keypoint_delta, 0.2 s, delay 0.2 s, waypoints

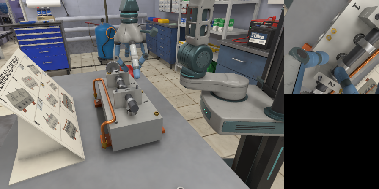R -47 220 640, -1 100 0, -98 -1 -20, 20, tips 0 -20 158, 124 0 138, 0 20 158, -124 0 138. Base. Camera 413, -1 47 88, 100 3 0

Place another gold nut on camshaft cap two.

R524517491498500503509501497t500500500i500500500m500500500r500500500 B500500500
